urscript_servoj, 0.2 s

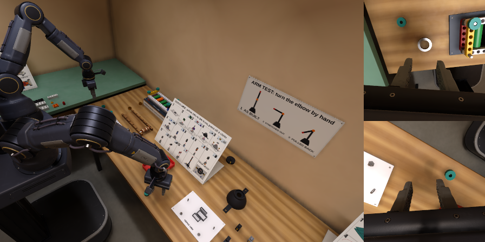R joints 50 45 13 92 -41 37 -44, 401 -489 96, 0 0 -100, -56 83 0, 41. L joints 12 38 0 107 -35 36 5, 442 283 168, 0 0 -100, -20 -98 0, 41. Torso joints 576. Base. Camera 117 -859 930, 54 53 -65, 75 -65 10
servoj([0.8744, 0.7867, 0.2191, 1.6001, -0.7214, 0.6486, -0.7751]) # right
rq_move(161) # right
servoj([0.2148, 0.6597, 0.0060, 1.8604, -0.6077, 0.6342, 0.0887]) # left
rq_move(159) # left
set_torso([0.576])
set_base([0.000, 0.000, 0.0000])

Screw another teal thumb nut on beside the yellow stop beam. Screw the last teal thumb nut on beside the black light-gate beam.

servoj([0.8755, 0.7907, 0.2201, 1.5941, -0.7204, 0.6512, -0.7776]) # right
servoj([0.2115, 0.6624, 0.0060, 1.8574, -0.6076, 0.6364, 0.0911]) # left
set_base([-0.016, 0.039, 0.0064])
